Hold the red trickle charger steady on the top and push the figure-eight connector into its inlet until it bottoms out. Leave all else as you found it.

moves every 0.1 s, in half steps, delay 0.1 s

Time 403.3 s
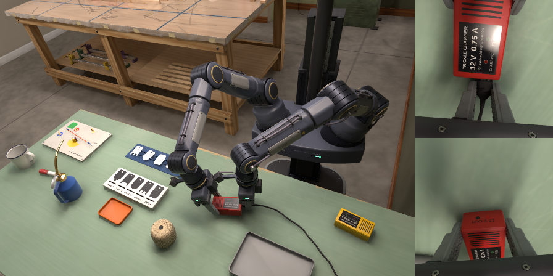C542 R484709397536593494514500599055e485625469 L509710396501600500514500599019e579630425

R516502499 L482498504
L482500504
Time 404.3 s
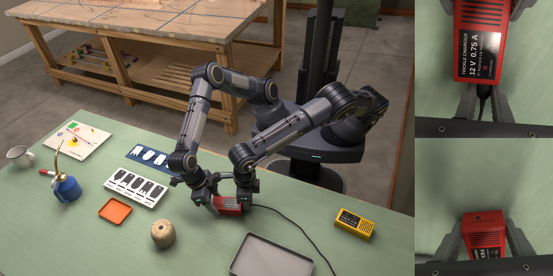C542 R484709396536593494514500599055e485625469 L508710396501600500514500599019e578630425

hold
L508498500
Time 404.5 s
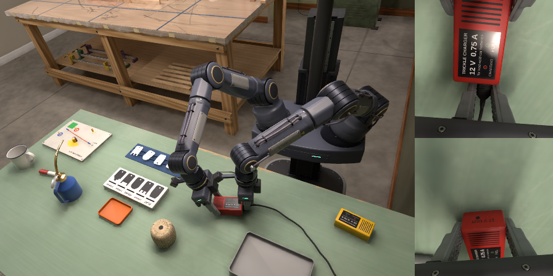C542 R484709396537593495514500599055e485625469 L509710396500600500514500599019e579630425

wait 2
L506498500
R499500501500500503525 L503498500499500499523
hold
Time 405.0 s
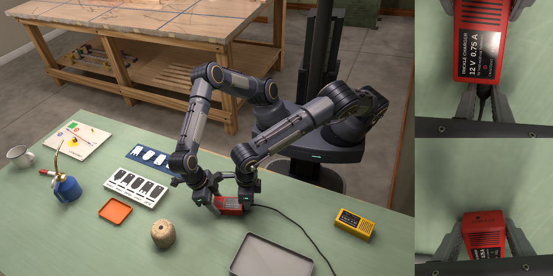C542 R484709396537593495514500599055e485625469 L509710396500600500514500599019e579630425

hold
hold
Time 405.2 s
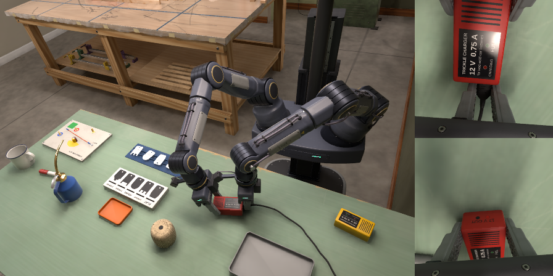C542 R484709396537593494514500599055e485625469 L509710396500600500514500599025e579630425

hold
R503496500 L501498501
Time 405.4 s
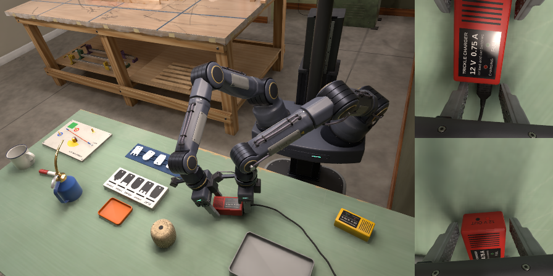C542 R484710397536593495514500599076e485625469 L509710396500600500514500599042e579630425

R501494501 L501496501
R496482501 L501484501
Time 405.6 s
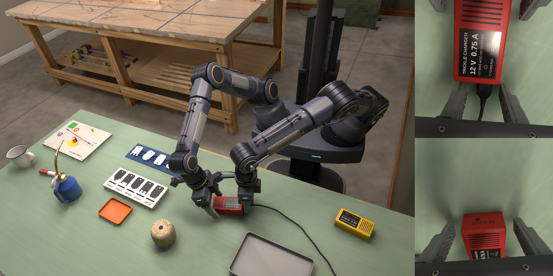C542 R484709397536593495514500599080e486625469 L509710396500600500514500599042e579630425

R489466503 L504468501
R479442504 L514444500
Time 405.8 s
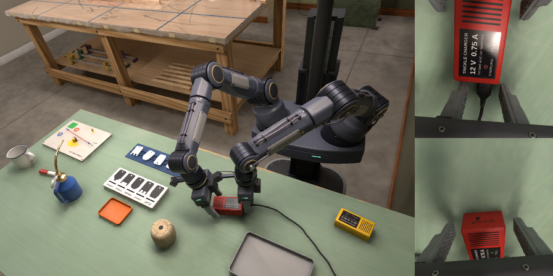C542 R483708397536593495514500599080e486625469 L509709396500600500514500599042e579629425

R467424507 L525426497
R459414507 L538416496
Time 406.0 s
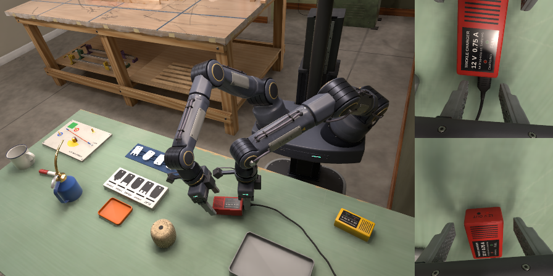C542 R481703397536593495514500599080e486623470 L510703396500600500514500599042e580627426

R457418508 L545420495
R463434508 L544434493
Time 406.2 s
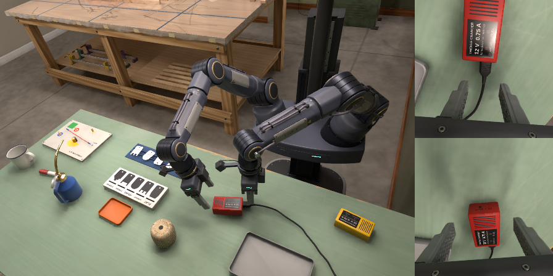C542 R475692398536593494514501599080e486622472 L514693395500600499514501599042e587620427

R474456505 L535456496
R489478503 L521478499
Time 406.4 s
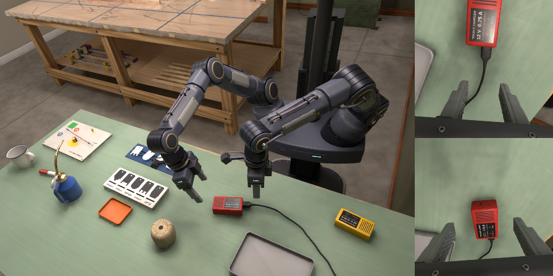C542 R472685398536593494514501599080e486623471 L518686394500600499514501599042e590617428

R499492501
hold
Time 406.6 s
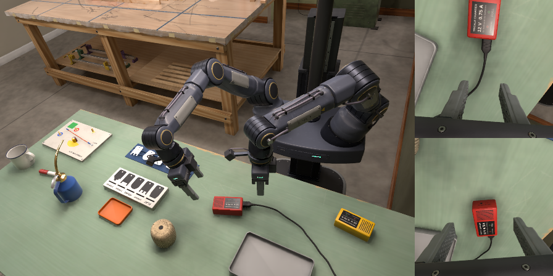C542 R470684398536593495514500599080e486623471 L520685394500600500514500599042e591617428

hold
hold
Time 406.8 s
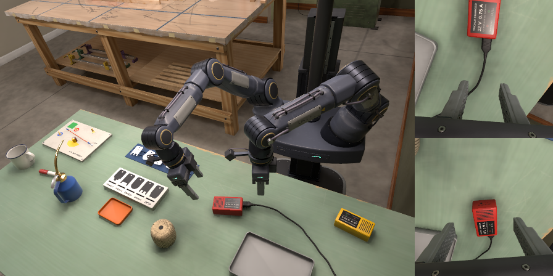C542 R470684398536593495514500599080e486623471 L520685394500600500514500599042e591617428

hold
hold
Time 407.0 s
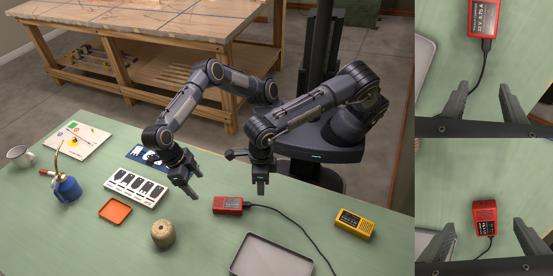C542 R470684398536593495514500599080e486623471 L520685394500600500514500599042e591617428

R503498500
hold
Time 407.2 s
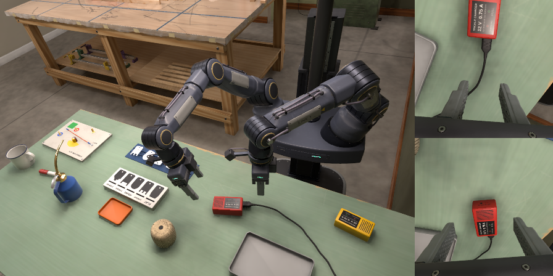C542 R470684398536593495514500599080e486623471 L520685394500600500514500599042e591617428

hold
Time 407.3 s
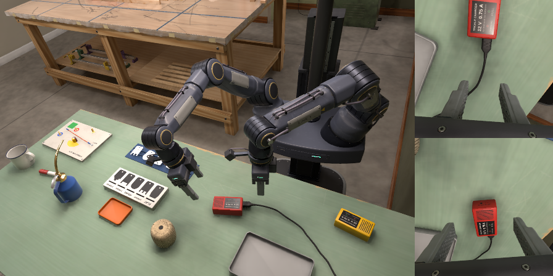C542 R470684398536593495514500599080e486623471 L520685394500600500514500599042e591617428

hold
hold
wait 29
done
